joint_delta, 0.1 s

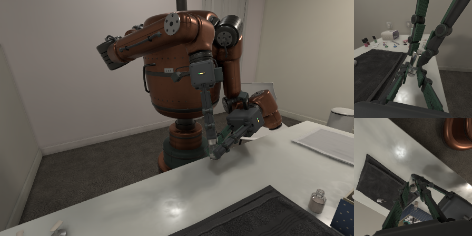R joints 87 -11 -59 66 -119 85 152, 395 365 159, 14 27 -95, -88 -41 -25, 27. L joints -25 -3 39 126 -103 61 -82, 398 383 104, 92 -21 -33, -32 -90 -31, 25. Torso joints 364. Camera 798 561 367, -73 -58 -36, -61 79 -3

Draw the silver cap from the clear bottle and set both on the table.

R517505483496522487339473 L499499500500502500496475
